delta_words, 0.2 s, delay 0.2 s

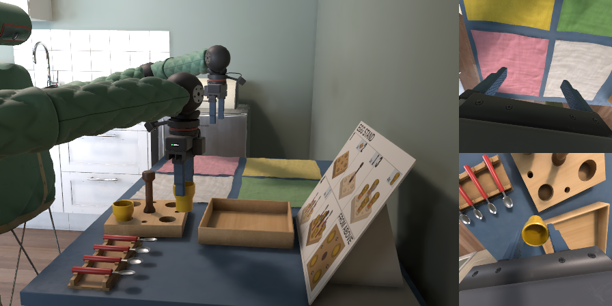R -96 288 939, 1 100 1, 22 -1 98, 48. L -41 219 1547, 0 100 0, -21 0 -98, 110. Base. Camera 419, 0 22 98, 100 -2 0

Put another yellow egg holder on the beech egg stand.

R left 43 down 17 away 48 tipaway 0 close 5 L right 0 tipaway 0 B500500500
